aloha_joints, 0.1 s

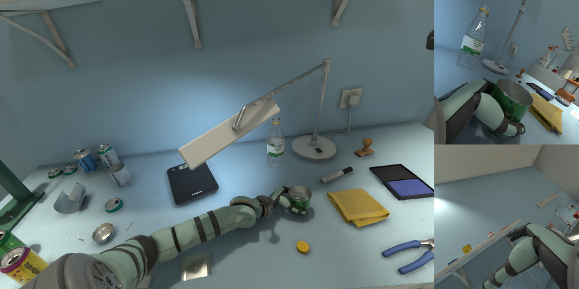R joints 82 21 -23 140 41 -101 156, 389 47 550, 26 96 13, 90 -29 33, 81, tips 13 -10 103, 18 89 104, 3 90 105. L joints 22 40 -21 93 40 -14 87, 599 213 32, 45 -84 -30, -88 -47 1, 60, tips 13 -5 104, 18 -83 106, 3 -71 105. Torso joints 188. Camera 164 66 565, 54 63 -56, 69 -71 -14
[0.385, 0.702, -0.372, 1.617, 0.703, -0.245, 1.519, 0.74, 0.013, -0.005, 0.104, 0.018, -0.083, 0.106, 0.003, -0.071, 0.105, 1.431, 0.365, -0.404, 2.437, 0.710, -1.766, 2.727, 1.00, 0.013, -0.010, 0.103, 0.018, 0.089, 0.104, 0.003, 0.090, 0.105, 0.188]

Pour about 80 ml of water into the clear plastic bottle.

[0.393, 0.742, -0.354, 1.639, 0.735, -0.272, 1.542, 0.56, 0.013, -0.014, 0.104, 0.018, -0.081, 0.106, 0.003, -0.067, 0.105, 1.431, 0.364, -0.404, 2.438, 0.711, -1.768, 2.728, 1.00, 0.013, -0.010, 0.103, 0.018, 0.089, 0.104, 0.003, 0.090, 0.105, 0.188]
